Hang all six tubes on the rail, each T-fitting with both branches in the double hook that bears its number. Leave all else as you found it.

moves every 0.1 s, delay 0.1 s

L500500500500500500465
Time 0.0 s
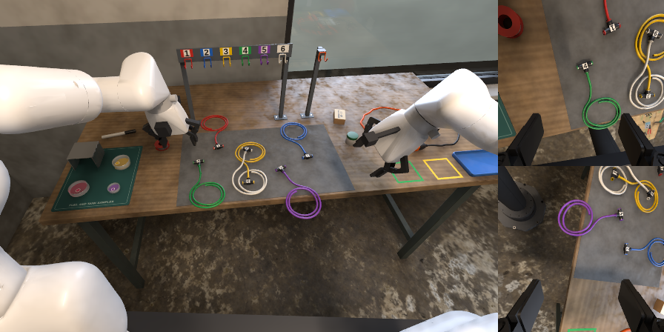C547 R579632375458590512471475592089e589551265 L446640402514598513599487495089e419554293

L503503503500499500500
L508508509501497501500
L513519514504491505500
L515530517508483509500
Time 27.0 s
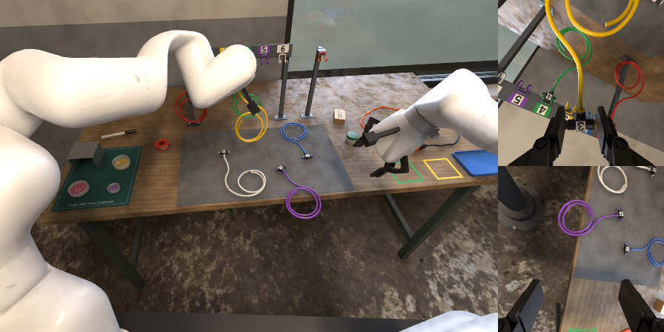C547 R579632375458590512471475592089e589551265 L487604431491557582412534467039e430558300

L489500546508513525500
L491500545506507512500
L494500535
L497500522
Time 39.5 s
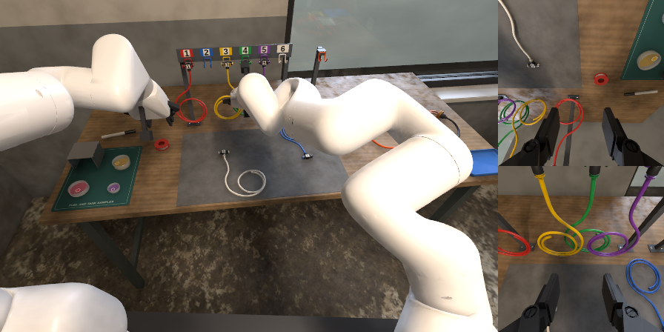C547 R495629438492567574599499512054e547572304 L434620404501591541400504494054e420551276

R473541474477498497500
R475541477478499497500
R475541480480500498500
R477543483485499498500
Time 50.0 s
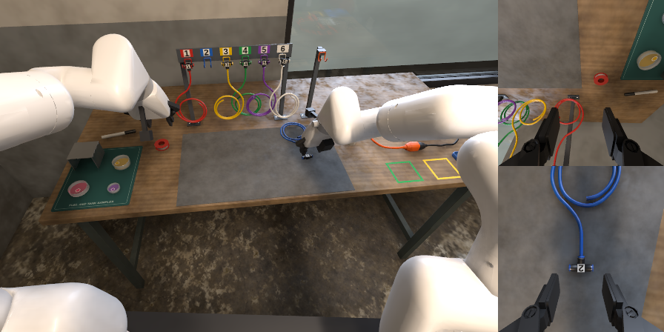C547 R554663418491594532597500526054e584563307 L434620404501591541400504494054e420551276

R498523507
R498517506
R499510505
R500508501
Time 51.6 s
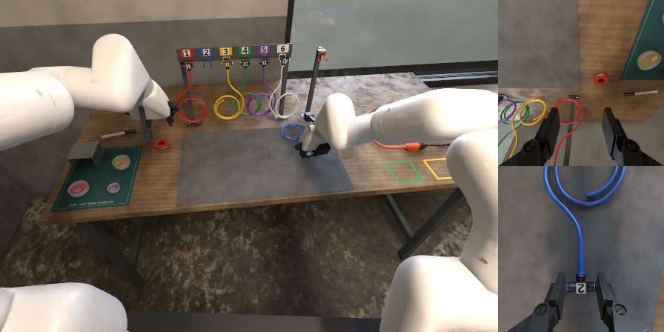C547 R553666418492594532598501521039e582564308 L434620404501591541400504494054e420551276

R457482478499517499500
R457507484499514499500
R464524492500510500500
R479535497500506500500
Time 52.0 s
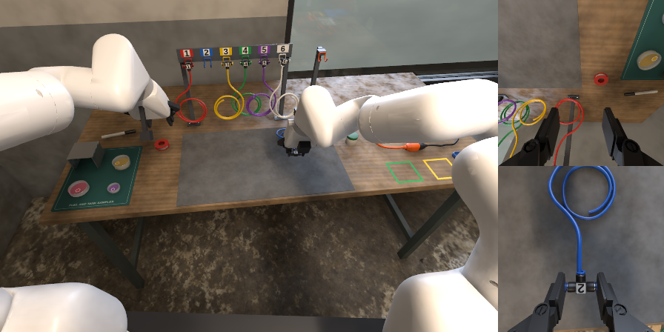C547 R537657410500594533600500500039e575560301 L434620404501591541400504494054e420551276

R487531499
R494521500
R498515499500500500515
R500507500
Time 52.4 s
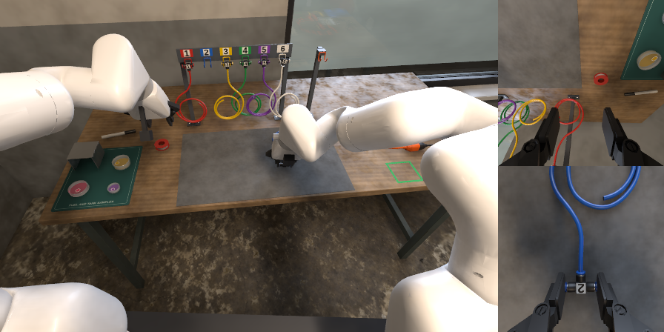C547 R531670409502594533600500495039e571564307 L434620404501591541400504494054e420551276

R500502500
hold
hold
hold
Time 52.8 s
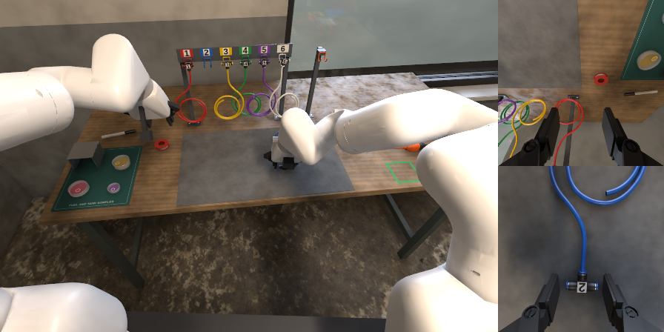C547 R531672409502594533600500495054e571565308 L434620404501591541400504494054e420551276

R500491497 L509500500
R501479494 L521501500
R508461495 L539504499500501500500
R519452495501500500500 L550507500500501501500
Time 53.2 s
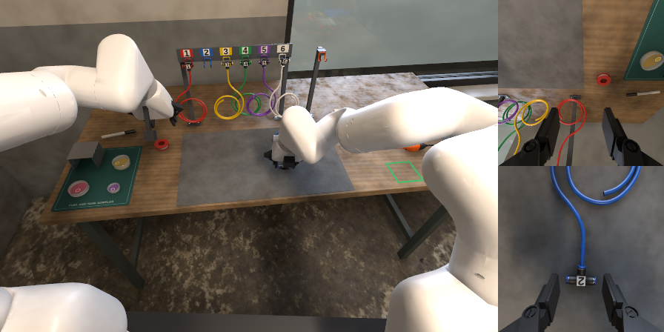C547 R531668408502594533600500495054e571563305 L439620404501591541400504494054e420551276

R534449495 L559511499499502501500
R544454494502500500500 L560512498499502501500
R552462494502500500500 L557515499499502501500
R556466492503499500500 L560518498499503501500
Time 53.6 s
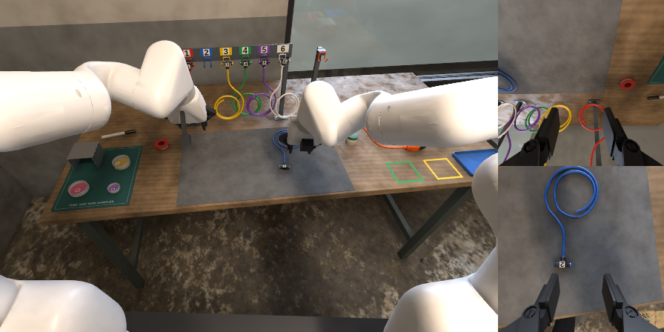C547 R544648405502593536600500495054e577555291 L461624404501592540400503496054e422552283

R559469492503500501500 L560519498499503501500
R560473492502500500500 L558522498499502501500
R554478494501500500500 L557523498500503500500
R547483494501500500500 L556525498499503500500
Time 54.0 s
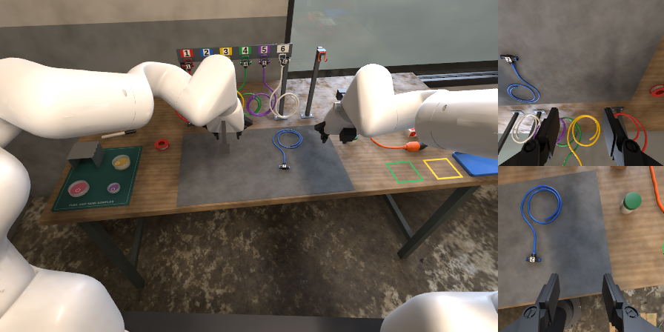C547 R568634402501592540600501496054e581552277 L486633403501593538400501499054e426555295

R534488495 L555526499499503501500
R520493498 L554528500
R509497499 L553532500500502501500
L549533502500502500500
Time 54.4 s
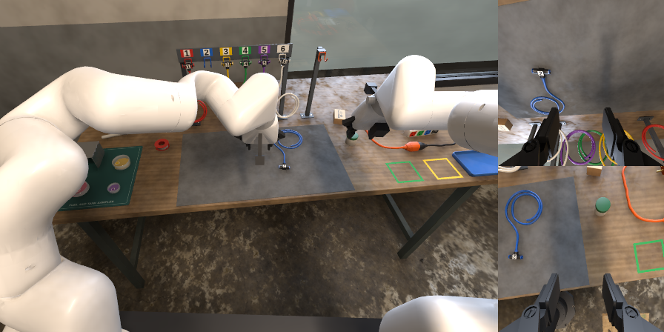C547 R583629400501591541600501496054e582551272 L510644402501593536400500503054e435563309

L541534504
L532532505
L520525505
L509517505
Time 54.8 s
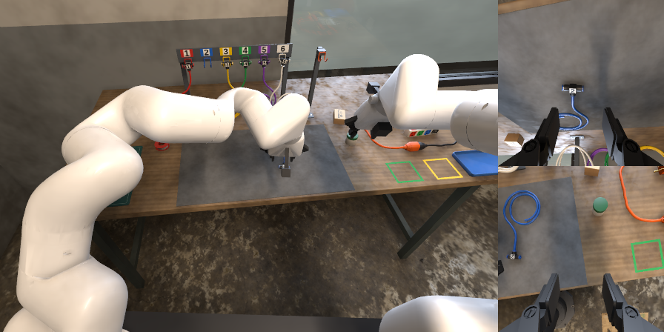C547 R584628400501591541600501496054e582551272 L529658403502594535400500504054e447576318

R500500500 L501507505501500500500
hold
hold
L499499501
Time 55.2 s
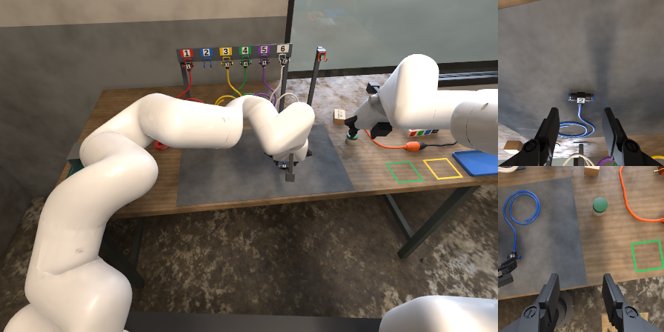C547 R584628400501591541600501496054e582551272 L531663405501593536400500505054e449579320

L499500501
hold
L500506502500502500500
L501516506500506500500
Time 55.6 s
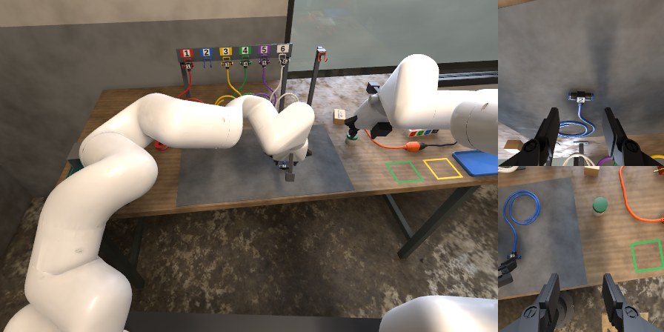C547 R584628400501591541600501496054e582551272 L531663405501593536400500505054e449579320

L500523508500507500500
L500520508500505500500
L502511505
L501508503
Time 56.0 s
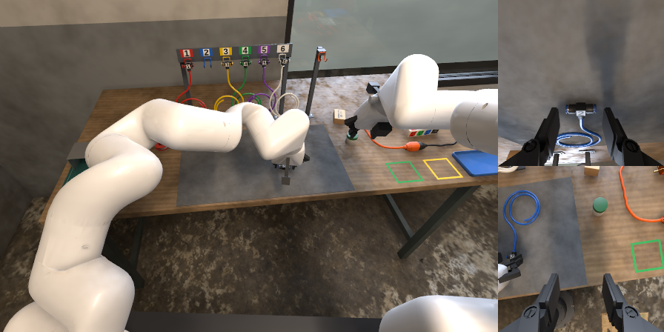C547 R584628400501591541600501496054e582551272 L531670408504593536401499513054e450583323

L500506501500500500475
hold
hold
hold
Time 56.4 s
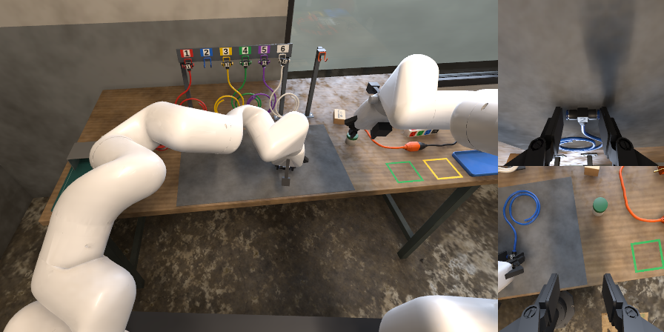C547 R584628400501591541600501496054e582551272 L532672408504593536401500513040e450584324

hold
hold
L499496500
L499486500
L498468502
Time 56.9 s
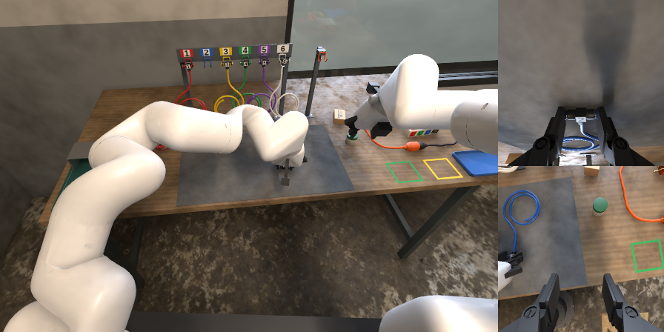C547 R584628400501591541600501496054e582551272 L531672408504593536401499513039e450584324

L495450503500500499500
L489443505499493497500
L483442507499482493500
L479449508498471489500
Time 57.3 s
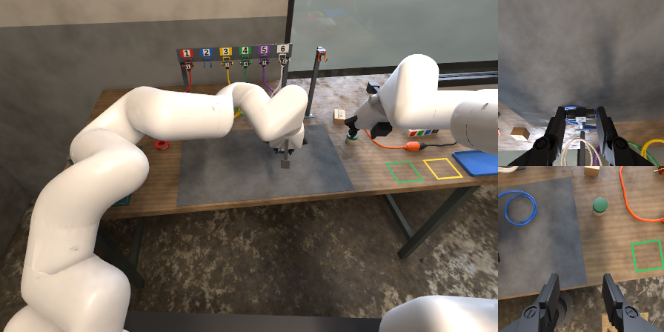C547 R584628400501591541600501496054e582551272 L529654410505593536400502509039e446577320

L478457508498462486500
L477466509497458484500
L477470509497457484500
L475469510499456483500
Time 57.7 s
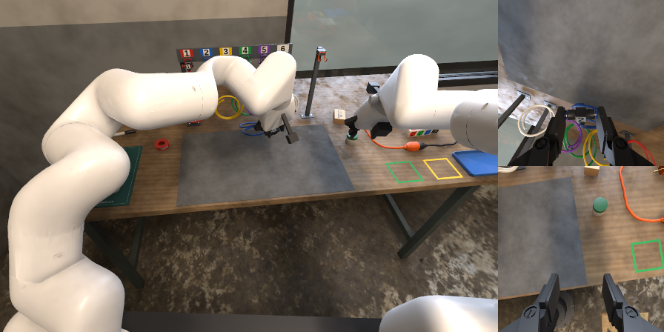C547 R584628400501591541600501496054e582551272 L518634413505593536415523452039e442571315

L475471509501456483500
L474475510503456483500
L474477511506457483500
L473479511509457482500
